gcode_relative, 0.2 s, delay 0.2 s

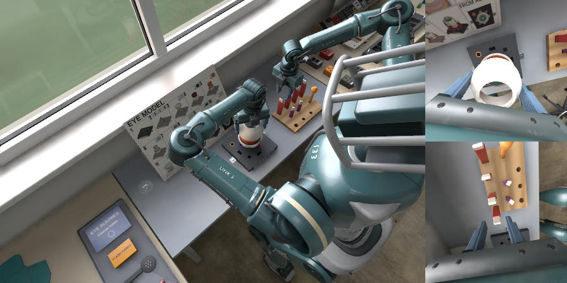R 427 -211 150, -1 1 -100, -100 -2 1, 41. L 392 10 153, 0 1 -100, -48 -88 -1, 95. Base. Camera 15 417 970, 45 -27 -85, -63 -77 -9

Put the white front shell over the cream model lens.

T2 G91 G1 X-0.1 Y-0.2 Z-4.5 A0.0 B0.0 C0.0 S85.5
